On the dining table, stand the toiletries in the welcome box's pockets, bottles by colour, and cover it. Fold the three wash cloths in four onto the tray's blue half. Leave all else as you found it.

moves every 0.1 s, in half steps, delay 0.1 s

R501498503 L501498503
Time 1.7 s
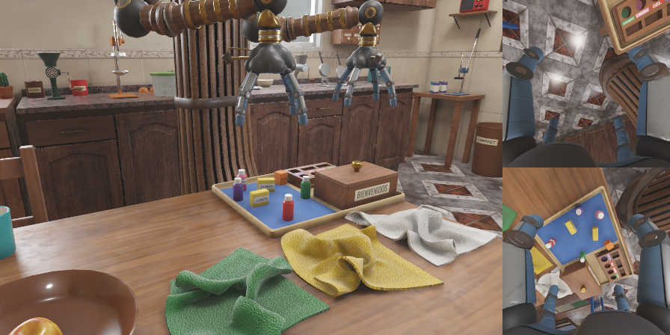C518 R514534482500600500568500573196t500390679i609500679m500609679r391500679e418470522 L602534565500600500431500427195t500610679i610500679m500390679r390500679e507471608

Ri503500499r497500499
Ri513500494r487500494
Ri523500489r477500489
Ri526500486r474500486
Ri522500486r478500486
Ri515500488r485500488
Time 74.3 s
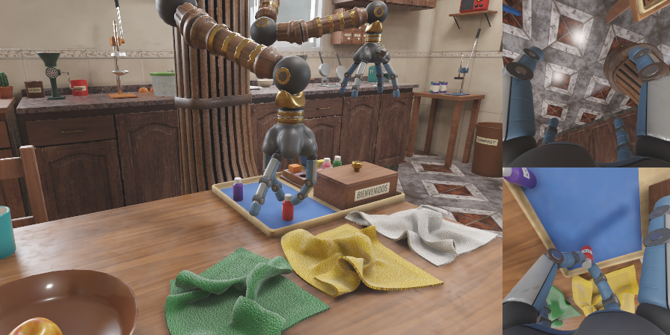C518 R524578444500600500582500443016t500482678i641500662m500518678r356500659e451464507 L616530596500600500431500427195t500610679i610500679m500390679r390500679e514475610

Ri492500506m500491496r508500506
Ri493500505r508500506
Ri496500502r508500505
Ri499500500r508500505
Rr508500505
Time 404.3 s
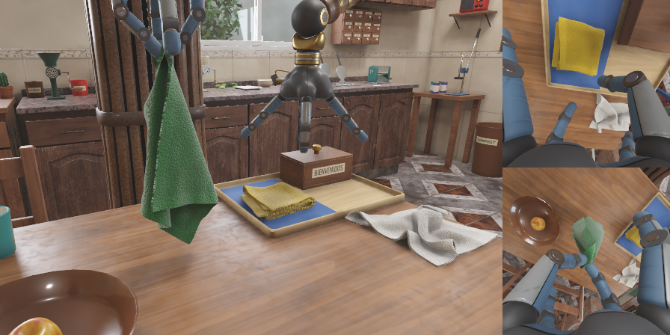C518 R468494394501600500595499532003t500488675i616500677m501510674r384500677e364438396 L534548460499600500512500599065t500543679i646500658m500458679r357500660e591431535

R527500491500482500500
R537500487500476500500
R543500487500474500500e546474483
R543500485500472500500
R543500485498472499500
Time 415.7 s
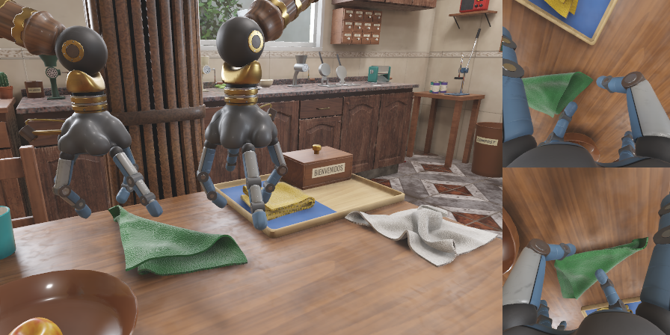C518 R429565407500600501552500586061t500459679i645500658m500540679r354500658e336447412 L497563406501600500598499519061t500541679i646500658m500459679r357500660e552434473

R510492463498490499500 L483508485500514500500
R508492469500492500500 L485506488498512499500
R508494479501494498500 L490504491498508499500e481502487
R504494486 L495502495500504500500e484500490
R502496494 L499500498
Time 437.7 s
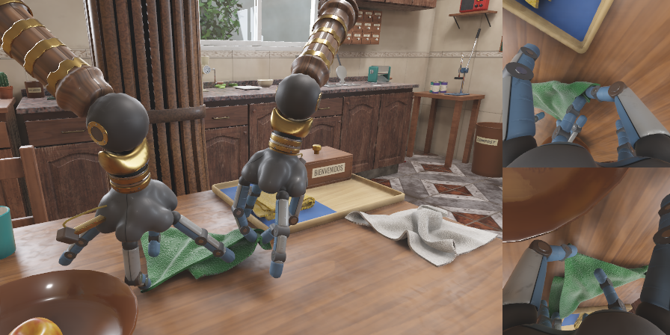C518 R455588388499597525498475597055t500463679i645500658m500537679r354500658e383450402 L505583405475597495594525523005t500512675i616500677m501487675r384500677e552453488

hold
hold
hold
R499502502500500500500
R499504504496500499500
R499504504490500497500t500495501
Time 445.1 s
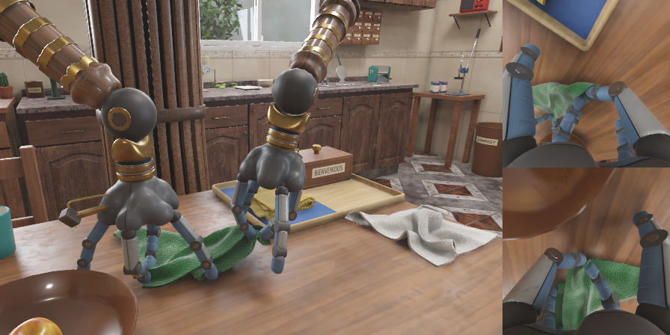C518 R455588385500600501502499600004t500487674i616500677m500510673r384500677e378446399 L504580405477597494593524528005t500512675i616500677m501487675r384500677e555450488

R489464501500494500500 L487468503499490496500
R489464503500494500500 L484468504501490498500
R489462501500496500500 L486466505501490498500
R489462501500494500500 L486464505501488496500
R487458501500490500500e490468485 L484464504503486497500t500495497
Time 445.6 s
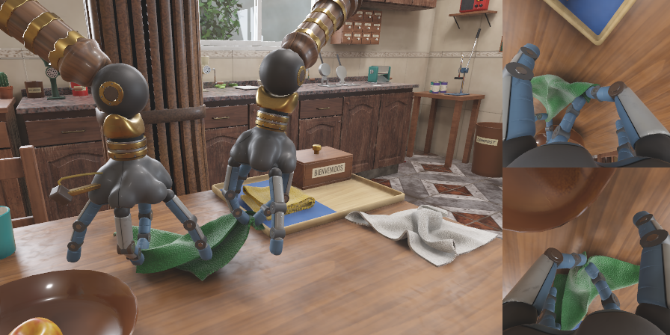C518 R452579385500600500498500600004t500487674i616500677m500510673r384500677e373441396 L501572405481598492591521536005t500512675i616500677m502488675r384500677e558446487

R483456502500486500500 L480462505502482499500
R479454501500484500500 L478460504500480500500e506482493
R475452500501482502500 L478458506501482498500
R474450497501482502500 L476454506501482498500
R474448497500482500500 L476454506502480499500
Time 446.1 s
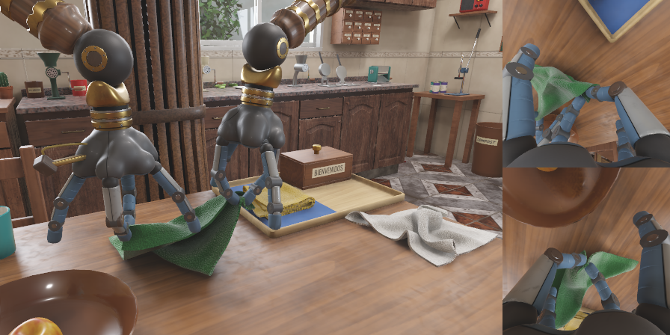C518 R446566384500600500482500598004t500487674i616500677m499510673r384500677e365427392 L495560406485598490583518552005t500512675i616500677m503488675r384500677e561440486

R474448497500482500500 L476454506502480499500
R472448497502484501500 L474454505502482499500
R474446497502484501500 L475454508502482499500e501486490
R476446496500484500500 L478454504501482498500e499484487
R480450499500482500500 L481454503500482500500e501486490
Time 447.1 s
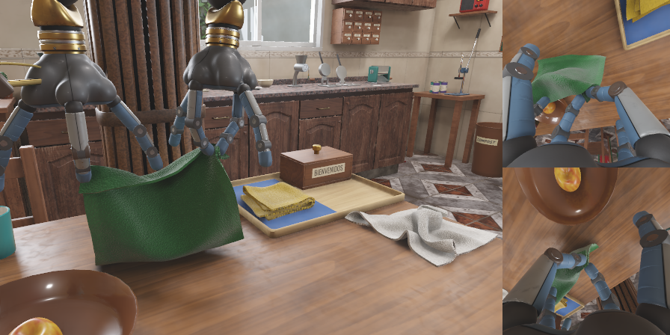C518 R434540382500600500452500588004t500487674i616500677m499510673r384500677e352404389 L484537407491599488560514578004t500512675i616500677m504488674r384500677e563433483

R488456499500480500500e490464499 L488460505502484501500
R487456501500480500500 L488462505501482498500
R489458501500482500500 L489462503501482498500
R492458500500482500500 L491462502502484501500
R494458500502480501500 L493462502502484501500m495509495
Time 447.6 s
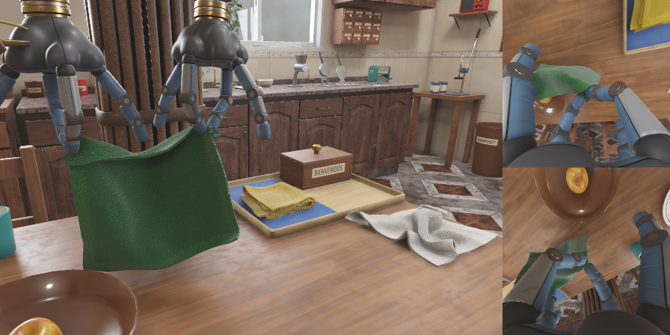C518 R431528381501600500436501577004t500487674i616500677m498510673r384500677e348393389 L481527407494599488546513588004t500512675i616500677m505488674r384500677e563431481

R494460500502482501500 L493464502500484500500
R494466500499484502500 L495470503501486498500
R495472503499486502500 L498474501501488498500e495488488
R498478501500490500500 L498480501502492501500e498490491
R499486502500494500500 L499486502502494501500e497496495
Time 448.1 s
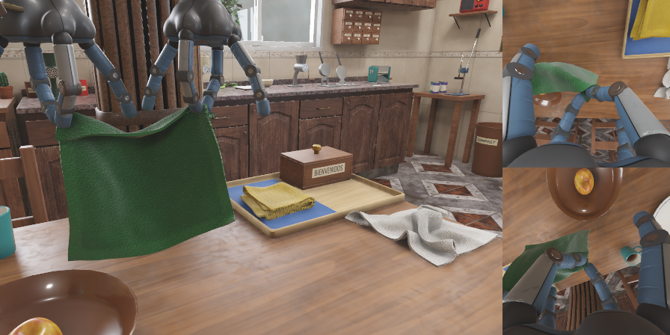C518 R429519380500600500424500565004t500487674i616500677m498510673r384500677e346384389 L479518407496599488533512593004t500512675i616500677m505489674r384500677e562428479

Le499500498
hold
hold
hold
hold
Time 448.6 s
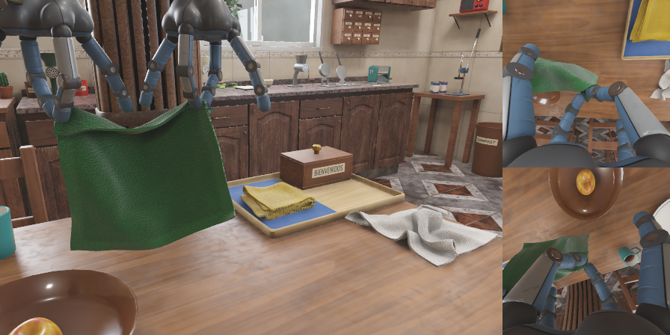C518 R429517380500600500423500563004t500487674i616500677m498510673r384500677e346383390 L479516407496599489531512594004t500512675i616500677m505489674r384500677e562427479

hold
R501498504
R503496505
hold
hold
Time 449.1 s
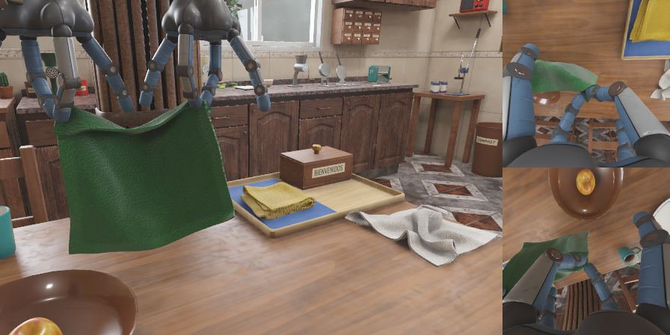C518 R429517380500600500423500563004t500487674i616500677m498510673r384500677e346383390 L479516407496599489531511594004t500512675i616500677m505489674r384500677e562427479

hold
hold
hold
hold
hold
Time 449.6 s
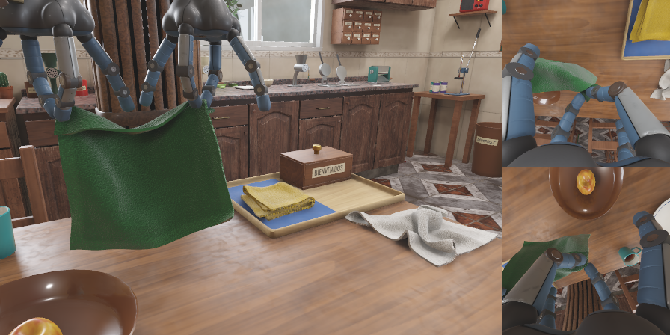C518 R429517380500600500423500563004t500487674i616500677m498510673r384500677e346383390 L479516407496599489531511594004t500512675i616500677m505489674r384500677e562427479

hold
hold
hold
hold
hold
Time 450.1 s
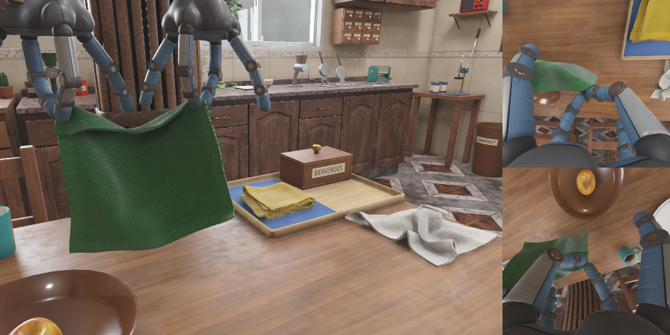C518 R429517380500600500423500563004t500487674i616500677m498510673r384500677e346383390 L479516407496599489531511594004t500512675i616500677m505489674r384500677e562427479

hold
hold
hold
hold
hold
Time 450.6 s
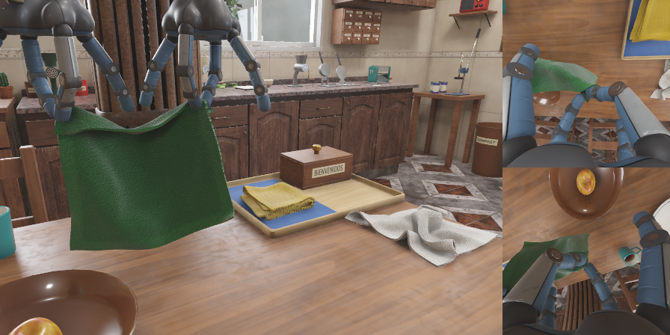C518 R429517380500600500423500563004t500487674i616500677m498510673r384500677e346383390 L479516407496599489531511594004t500512675i616500677m505489674r384500677e562427479

R499504504500498500500e509502496 L499504504
R499510504 L498510506498500499500
R499518504500498500500 L498520508
R498526508500496500500 L498528508498500501500
R496532507 L495534509
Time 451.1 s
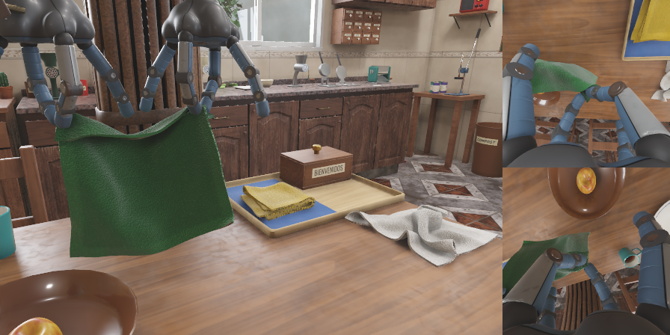C518 R429520381500600500422500562004t500487674i616500677m498510673r384500677e347384389 L479520408497599488531512594004t500512675i616500677m505489674r384500677e562429479

R494538509498496499500 L494540513
R493542511498494499500 L492544514
R491544512500494500500 L491544516498500499500e491524502
R490544514500496500500e506532500 L491546518e493522504
R489546518499496498500e504532501 L490546520498500501500e492526508
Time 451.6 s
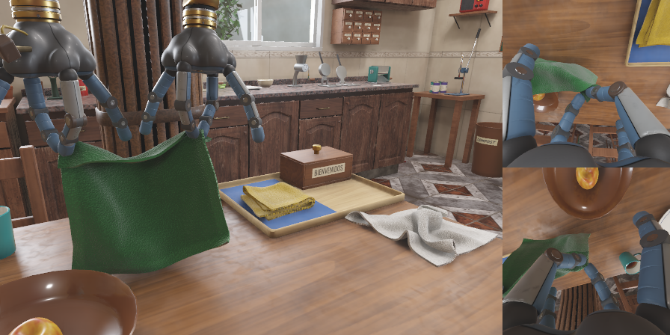C518 R427532383500600500419500558004t500487674i616500677m498510673r384500677e347393389 L477532411496599487531513594004t500512675i616500677m505489674r384500677e560435481

R489546520497494497500e490546508 L489548520e489528510
R485550525498494499500e473570518 L486550523498502501500e485532508
R483550526498496499500e474566518 L485550527e485530508
R482550528499496498500 L485550527e485530508
R484548529499494498500 L485550527498500499500e485530508
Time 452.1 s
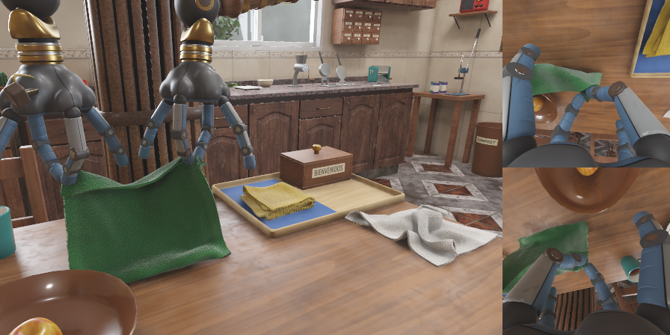C518 R422546388502600499416502555003t500487674i616500677m498510673r384500677e343406392 L473546416495599486532515594004t500512675i616500677m505489674r384500677e557443484

R485546527499494498500 L485546527498502501500e485528510
R484544529498496499500 L484544529e487526511
R482542530498496499500 L483542531
R481542534499496498500 L481542532498502499500
R479540534 L482540530
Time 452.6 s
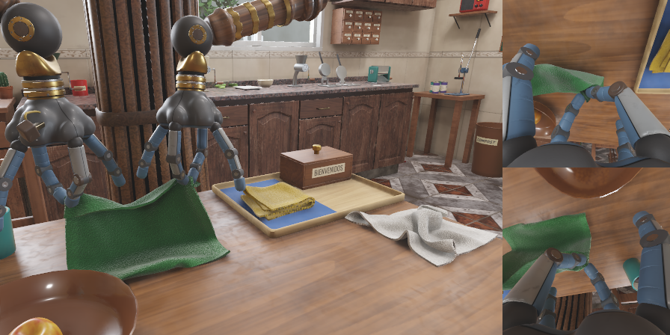C518 R418560395503600498414504550003t500487674i616500677m498509673r384500677e340416396 L468559423495599485533516593004t500512675i616500677m505489674r384500677e553451487

R480540536499496498500 L481540534
R481538534 L481538534498502501500
R482536537498496499500t500504498 L481538534e487522511
R480534536498496499500 L482536535e485520508
R480530536 L482532535e485520508
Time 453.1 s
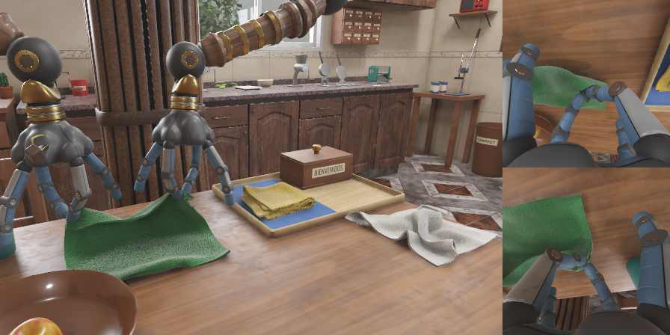C518 R412572406505600498412505547003t500487674i616500677m498510673r384500677e335427402 L462572433494599484535517592004t500512675i616500677m505489674r384500677e549460491

R479528534498496499500 L481530532498502499500
R481526534499496498500m502494497e479530525 L481526532
R481524534e465538538 L483524533499502502500
R482522535499498498500e458544549 L483522531
R483520533t500505498e456546557 L483522531500502500500
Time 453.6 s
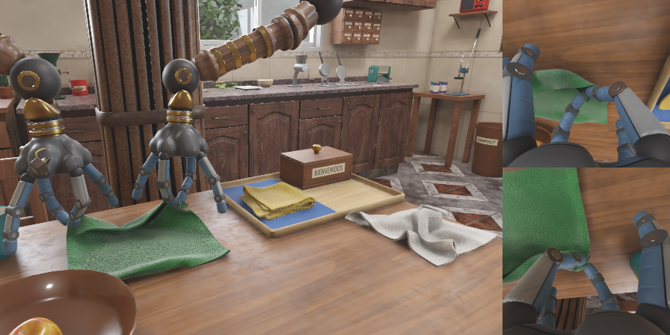C518 R407579414506600497411507545003t500486675i616500677m498509673r384500677e329434408 L457579440494598483536518592004t500512675i616500677m505489675r384500677e546464494

R483518533499496498500e454548564 L483520531
R483518533e454548573 L484520529
R482516535m502493496e454548579 L483518531499502502500
R483514533498498499500t500505497e456548586 L483516531
R484512529499496498500e460546587 L487512526
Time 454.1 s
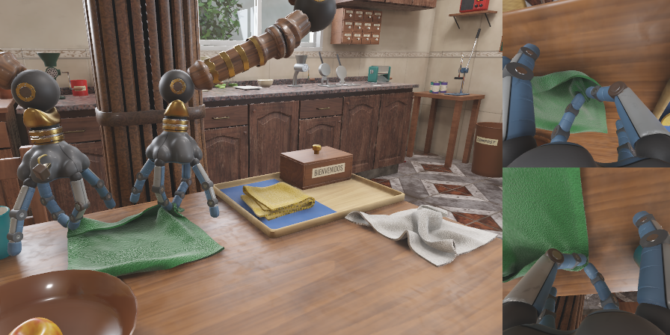C518 R401584422508600496410509543003t500487675i616500677m498510673r384500677e316447427 L453585448493598483537518591004t500512675i616500677m505489675r384500677e543468497

R487508524e471538579 L490508520498500499500
R493504519e482530561 L493506517
R496502514e489520543 L494504513500502500500
Re494512521
hold
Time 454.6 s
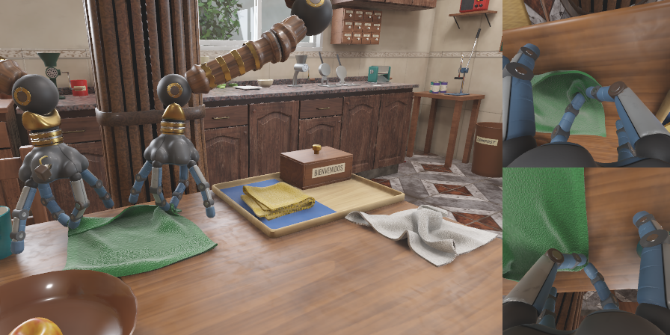C518 R399586427509600496410510542003t500487675i616500677m498509673r384500677e308457447 L450587453493598483538518591004t500512675i616500677m505489675r384500677e541471499

R499498502
hold
hold
hold
R501500502498498499500 L499500502500506500500
R501502502e501506511 L499502502500512500500
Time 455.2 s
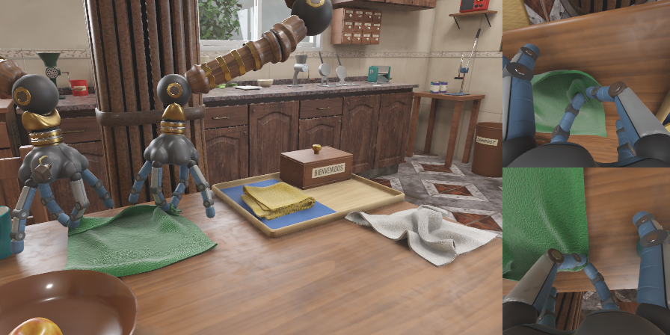C518 R399586427509600496410510541003t500487675i616500677m498509673r384500677e308457448 L450587452493598483539518590004t500512675i616500677m505489675r384500677e541471499

R501504502e500510515 L499506502502518499500
R501506502e502508509 L499506504502524499500
R501506504500498500500t500502499i508500496m502497499r492500496e502508507 L499506504502524501500
R502504507500496500500t500496502i517500491m502506503r479500488e504508509 L499504502502520499500
R504502507t500492503i523500487m502511505r479500487e503510511 L499504504502512499500t500498499i508500496m496505497r492500497
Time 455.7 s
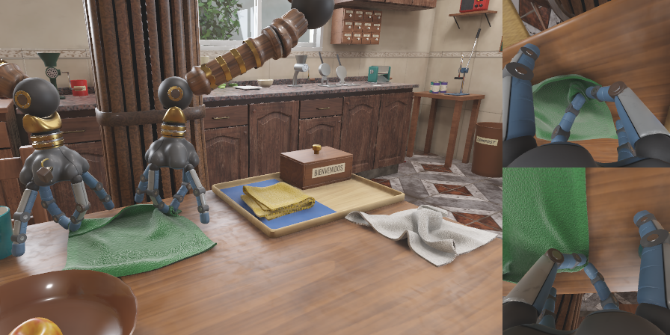C518 R399588427509599496409510540004t500486675i619500675m498510674r380500676e308459451 L450589452491599486556516581004t500512675i616500677m504488675r384500677e541467493

R502500507498498499500t500491503i522500485m502513505r484500489e501508513 Lt500505502i517500491m496496502r479500489
R502498509498498499500t500493502m501511503r488500491e500510515 L500500508t500511504i522500487m496488504r477500486
R504498509500496500500i508500493m501506501r490500492e502510517 L495498509i523500484m497489504r483500488
R506498510t500496500m500505500e504512518 L493498511t500511503i514500489m499488503
R504498507500498500500t500497500i502500498m500503500e501512519 L493498511t500507501i509500492m500495501r494500495
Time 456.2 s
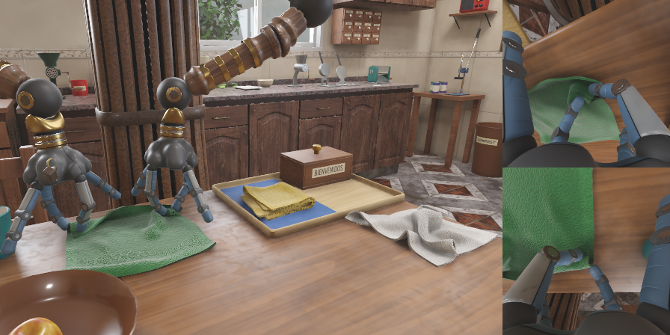C518 R400588429510599496408511537028t500477679i644500659m500524678r356500659e308461455 L449589454491599488559515580023t500521678i640500663m500479678r364500666e540466491

R502498507t500495500m500505500e501514521 L493498511t500509501m500494500
R502498507499498502500t500497500m500503500e501512519 L493498511m500498500
R502496507t500495500m500505500 L493500512t500509501m500495500r495500496
R503494505t500497500 L493500512t500508501r495500496
R501490504t500494500m500506500 L493500511t500509501m500495500r495500496
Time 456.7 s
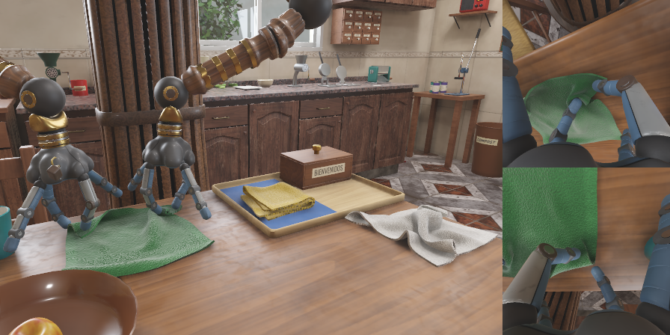C518 R400588430509600496407510536039t500470679i646500657m500529678r354500658e308464460 L447589456491599488559515580039t500531678i646500657m500472679r360500663e539467492

R500484506t500497500m500503500e495496505 L493500511t500508501m500496500r495500495
R500480506t500494500m500506500e494492500 L493498512501500498500t500508501m500495500
R503480505t500497500m500503500e493488486 L493500512t500508501m501494500
R505478503t500495500m500505500e494484476 L493500511500500500500m501494501r495500496
R503478503e494482476 L495498509t500507501m501492501
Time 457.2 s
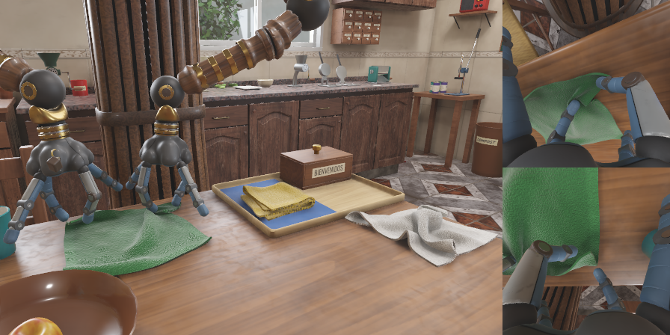C518 R401583431509599496407510536052t500464679i646500657m500536678r354500658e307462459 L445588459492599488559514580053t500539678i646500657m500466678r359500662e538468492

R503480503t500496500m500504500e496482476 L495500509m500493501
R505482505m500503500e497484479 L493500511t500506501m500491501
R503486503e498488483 L493498512500500500500m500493500r498500498
R501490502e499492487 L493498511
L498496506t500498499i499500501m500506498r499500499
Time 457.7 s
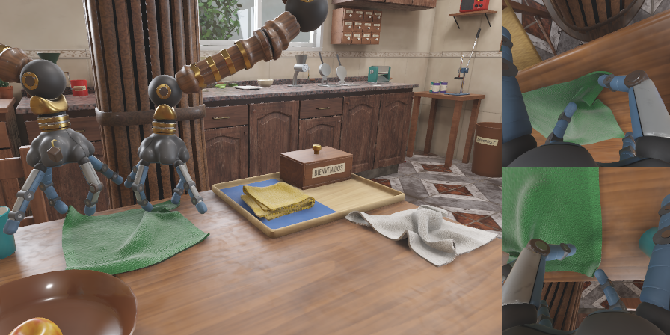C518 R401579431509599496407510536061t500459679i646500657m500540678r354500658e306458453 L443588461492599489559514580070t500545679i646500657m500456679r356500659e537469493

R501494502 L505490503t500491497i496500504m500515496r502500502
R501490502e499492489 L516480502500496500500t500486495i492500506m500521493r506500505
R499488502e497486481 L523472500502490501500i492500506m500517494r509500507
R500488500e498482475 L528466497502486501500t500504503i503500497m500491504r496500496
R502486499e501482471 L532464498502484501500t500508504i506500495m500485506
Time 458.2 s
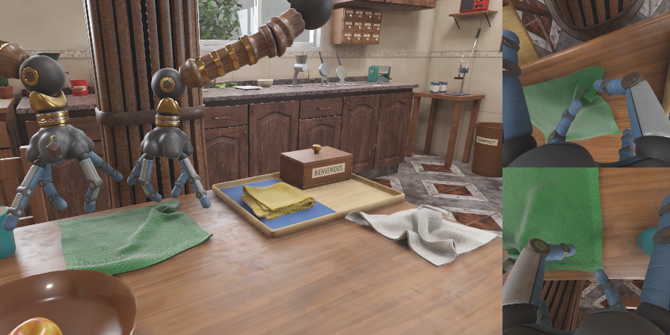C518 R401577431509600496407510536061t500459679i646500657m500540678r354500658e305456451 L446583461492599489555513583037t500532674i638500663m500475673r363500665e541467493

R505484497e502480468 L534464497502480501500i506500496
R505484495e505480466 L538466496502478501500i503500498
R505486491e507480467 L537470493502478501500
R507490489e509482465 L536476491504478501500
R507494489e512484464 L532484488504478501500i501500499
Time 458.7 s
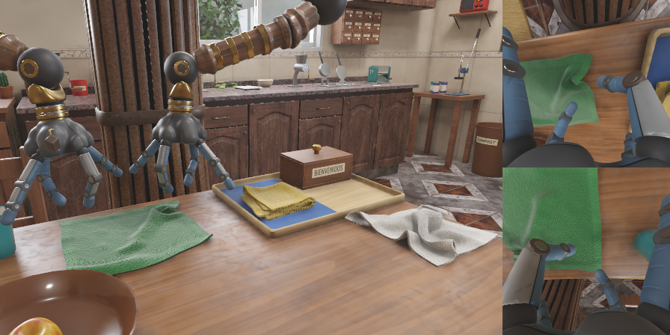C518 R402573429509599496407510536061t500459679i646500657m500540678r354500658e306451443 L456574459494599490537512592061t500541679i644500659m500459679r354500657e550464498

R507496488e513486466 L531492485502476501500
R508498486e511492476 L524496481502474499500i503500497
R509498484 L519498476502474499500
R509498484 L511500474502474501500
R509498484 L506498471502474501500
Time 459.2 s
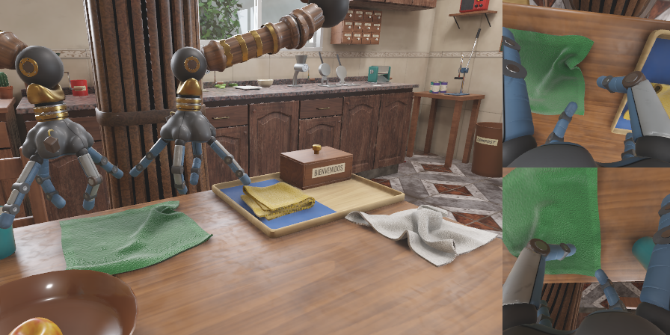C518 R405573424509600496407510536061t500459679i646500657m500540678r354500658e309448436 L463572453496600491514509599062t500541679i644500660m500459679r354500657e553465503

R510498484500506500500 L500498469502474501500
R510498484500510500500 L496500470504472501500e477514494
R509498484502514501500 L494500469502472501500
R509498484501516502500 L492498469502474501500
R511500482501518502500 L491500473502474501500
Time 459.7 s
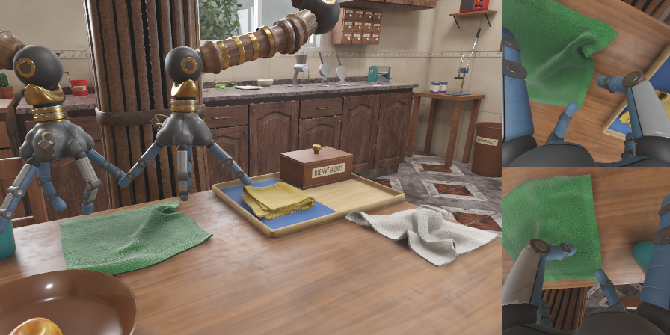C518 R407572419508600497411509544061t500459679i646500657m500540678r354500658e312449434 L462573444497600494488506599062t500541679i643500660m500459679r354500657e547469503

R510502484503518503500e515522506 L492502475502474501500
R510504484503518503500 L493504480502474501500
R510504486501520502500 L493504486502476501500
R508504486501520502500 L496506493500476500500
R507506488501520502500 L497506497500476500500
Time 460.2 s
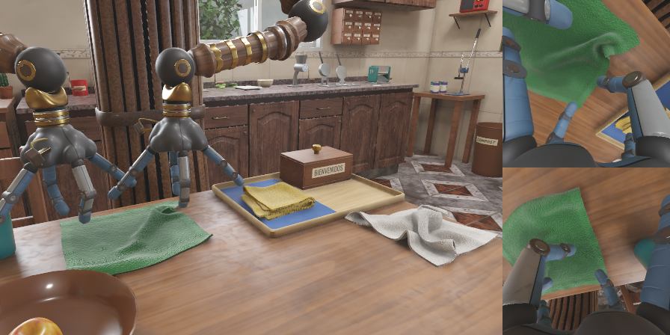C518 R409574414505600498420505560061t500459679i646500657m500540678r354500658e315454436 L460574438498600496463503593062t500541679i643500660m500459679r354500657e540474503

R507506489501520502500 L500506500502478501500
R506506491501518502500 L500506500502480501500e489508503
R506504493501516502500 L499506502500480500500
R503504495503516503500 L501504502500482500500
R503502497501516502500e510516509 L501502502502484501500
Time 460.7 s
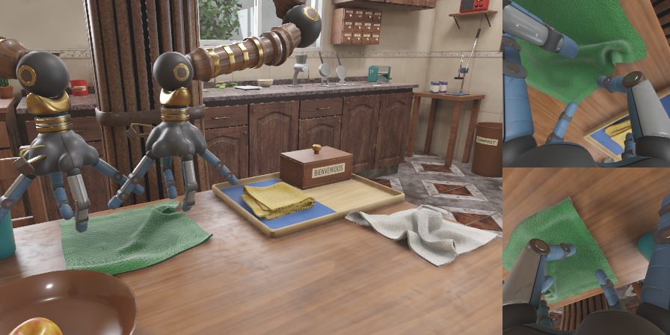C518 R411576411503600500432502573061t500459679i646500657m500540678r354500658e318459437 L459576437498600498445501583062t500541679i643500660m500459679r354500657e536478506

R504500499502512501500 L501502502502484501500
R502500501500506500500
hold
hold
hold
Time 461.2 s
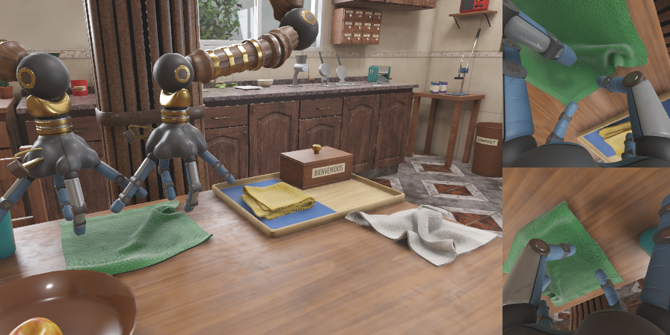C518 R411576410503600501438501578061t500459679i646500657m500540678r354500658e320461439 L460576437498600499438500578062t500541679i643500660m500459679r354500657e534480508

R496494499 L507500506t500496500i503500498m500505500
R491490495499500502500 L516502510
R486484492 L527504515t500496500m500505500
R484480490499502502500 L532506521501500498500i501500499m500503499r500500501e522494512
R483478487 L537508524t500494498i497500503m500509497r504500503
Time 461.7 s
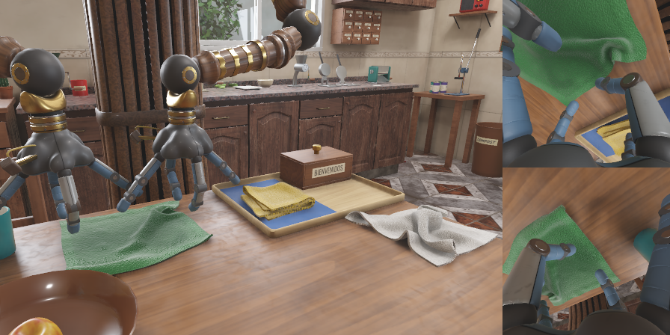C518 R409574408501600501438500578061t500459679i646500657m500540678r354500658e318460438 L464577439498600498438500578053t500537679i645500658m500464679r354500657e537480510

R483480487e490490497 L536508528502502499500t500499500i501500500m500502499r501500501
R487484488499502502500 L526508526t500496498i497500502m500507497r502500502
R492490492499502504500 L517506521t500501501i501500499m500499501r496500496
R502494492499504502500 L506506522501504498500
R513498491500508500500 L495506526501508498500t500497499i502500498m500504499r499500499
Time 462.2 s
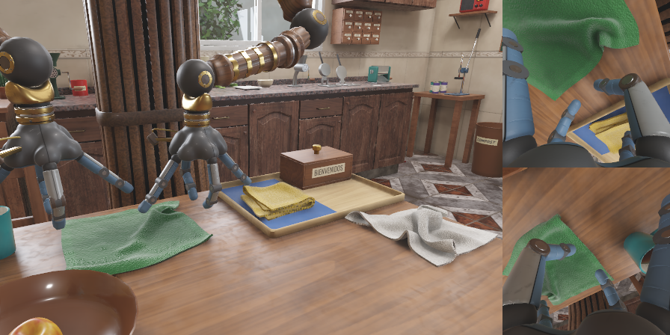C518 R405570405500600500439500579061t500459679i646500657m500540678r354500658e316457437 L471580445499600499439500579044t500533678i642500662m500470677r357500661e543479515

R523502483500508500500 L481504532500508500500t500500501i504500496m500499501r496500496
R529502477500508500500 L474502536500508500500t500498500i503500497m500502500r496500496
R530500475498508501500 L472504536500508500500t500495498i501500499m500507497r499500499e494502498
R530502479499508502500 L473504532500508500500t500499500i504500496m500500501r495500496
R533506486503508503500e538522489 L475504524502506499500t500501501i505500496m500496502r495500496
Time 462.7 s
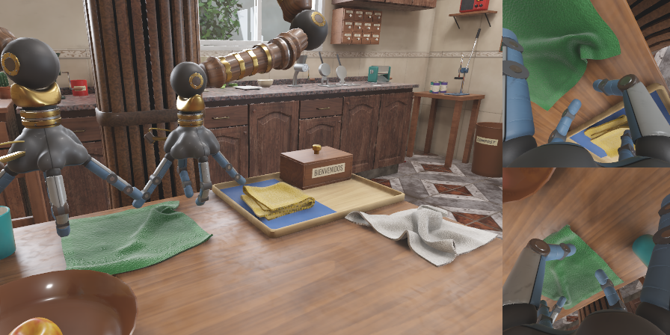C518 R412571399499600500446499584061t500459679i646500657m500540678r354500658e322460435 L465581454500600499445501584036t500530677i641500662m500473676r360500663e543480517

R537508493505508503500 L477506517502504499500i503500497
R543512503507508504500 L475506508501504498500i503500497r496500497
R549514511507508504500 L474504503501504496500i505500496
R555516519507508504500 L475504502i503500497
R556516523507508504500 L477504500501504498500
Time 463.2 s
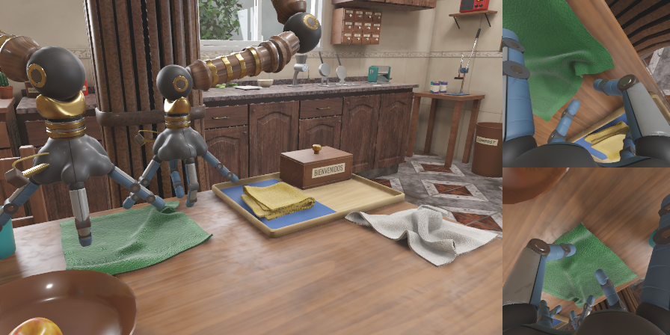C518 R423574399496600508453491588061t500459679i646500657m500540678r354500658e334466431 L458583456502600501449501586044t500532679i641500662m500468679r354500658e538482515

R552516524507506504500 L481506501502504499500i505500496
R548514521505506503500 L485506500502502499500i503500497
R540512519503504503500 L491506502i506500494
R535510518 L496506501
R529506514 L498506501498500499500i505500496
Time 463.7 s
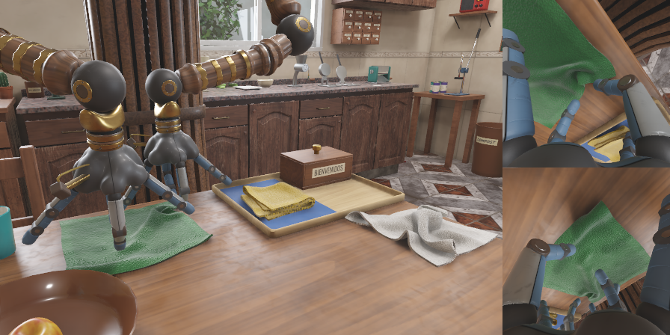C518 R437579405493599514458484589061t500459679i646500657m500540678r354500658e350472428 L454585456504600502451500587044t500532679i640500663m500468679r355500658e532483512

R524504513 L498506501
R516504510 L497506503i505500496
R511502507 Li504500496
L501500502
hold
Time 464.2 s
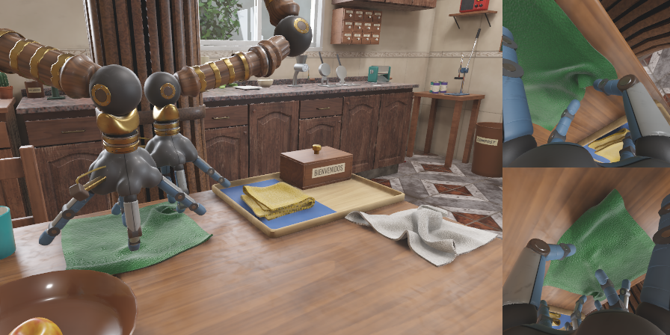C518 R441580406493599514458485589061t500459679i646500657m500540678r354500658e353473428 L453586456504600502451500587044t500532679i645500659m500468679r355500658e531484512

Li501500499
hold
L499500502
L498508499
L494516498
L496518501
L499518502
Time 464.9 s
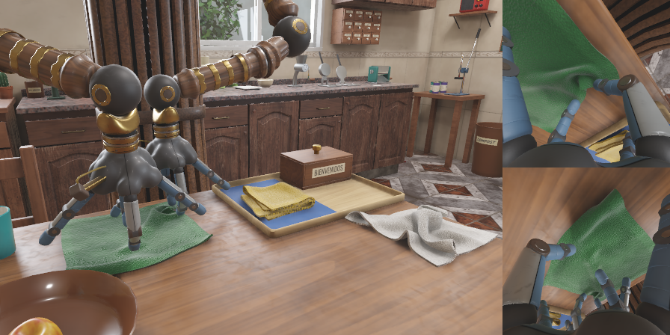C518 R441580406493599514458485589061t500459679i646500657m500540678r354500658e353473428 L453588456504600502451500587044t500532679i646500657m500468679r355500658e530484512

L501514502
hold
L501508502
L501506502t500501501
L501504502m501499501
